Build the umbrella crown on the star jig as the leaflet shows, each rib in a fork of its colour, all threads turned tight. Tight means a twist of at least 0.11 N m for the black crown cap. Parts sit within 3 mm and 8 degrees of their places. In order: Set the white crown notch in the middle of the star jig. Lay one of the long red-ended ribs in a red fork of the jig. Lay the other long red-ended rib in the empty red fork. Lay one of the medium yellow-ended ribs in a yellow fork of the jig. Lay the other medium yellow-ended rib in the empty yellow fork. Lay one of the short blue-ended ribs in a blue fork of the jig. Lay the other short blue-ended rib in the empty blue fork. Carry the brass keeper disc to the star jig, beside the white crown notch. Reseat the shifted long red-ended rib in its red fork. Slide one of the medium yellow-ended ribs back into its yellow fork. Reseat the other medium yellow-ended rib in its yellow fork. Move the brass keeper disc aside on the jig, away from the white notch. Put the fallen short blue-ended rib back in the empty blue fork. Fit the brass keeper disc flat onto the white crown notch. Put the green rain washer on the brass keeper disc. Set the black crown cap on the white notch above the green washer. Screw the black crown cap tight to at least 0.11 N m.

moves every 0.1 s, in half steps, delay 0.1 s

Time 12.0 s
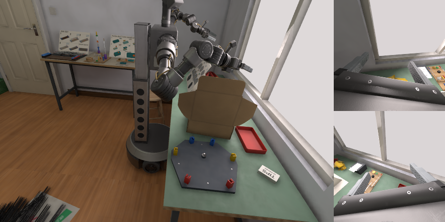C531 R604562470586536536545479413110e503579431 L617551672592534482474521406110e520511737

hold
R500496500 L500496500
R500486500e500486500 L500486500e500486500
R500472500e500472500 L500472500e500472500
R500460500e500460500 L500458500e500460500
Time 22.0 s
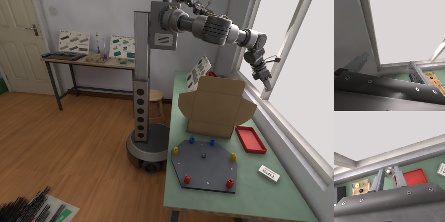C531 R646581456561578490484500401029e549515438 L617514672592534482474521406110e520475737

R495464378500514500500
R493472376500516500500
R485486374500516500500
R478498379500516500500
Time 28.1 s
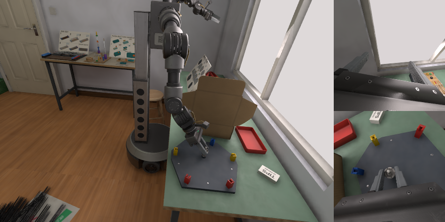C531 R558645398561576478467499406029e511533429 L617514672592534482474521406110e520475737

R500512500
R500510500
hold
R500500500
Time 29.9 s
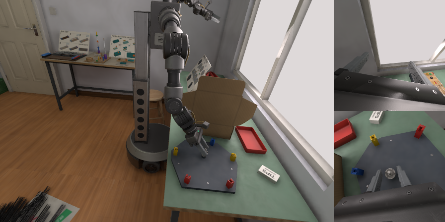C531 R559642398561576478467499406041e508528427 L617514672592534482474521406110e520475737

R551426479497506506500
R572424472497510509500
R584420470497510509500
R587414470497510509500
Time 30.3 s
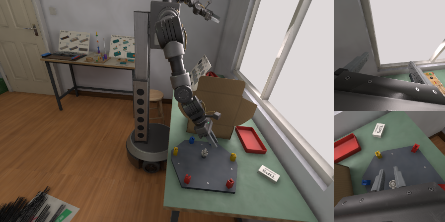C531 R570627394557578474463496407018e503517426 L617514672592534482474521406110e520475737

R579410479499512510500
R571402488499512510500
R564398498499510510500
R560394508499508510500
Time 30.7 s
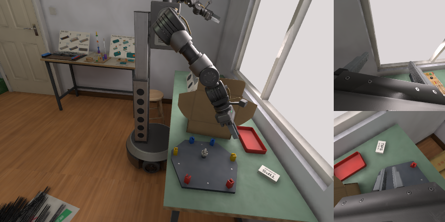C531 R587607390550581469456493410018e503514426 L617514672592534482474521406110e520475737

R555394518499506510500
R553396526497506509500
R550398537497504509500
R549400547499504510500
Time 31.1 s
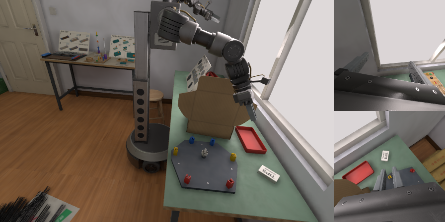C531 R598584394544583465452489413018e510514427 L617514672592534482474521406110e520475737

R548408557499502510500
R548418563500500508500
R539444555500498506500e565492510
R532464548500496506500e551482511 Le500500500
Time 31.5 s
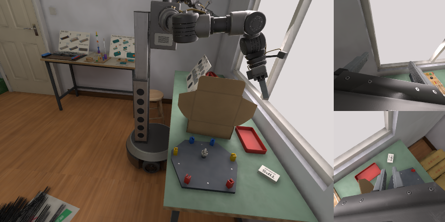C531 R608565406539585465453486413018e523514428 L617514672592534482474521406110e520475737

R526474545500496506500e541468509 Le500502500
R526472545e536456512
R538472567500494503500e547444518
R552476593500490506500e561444526
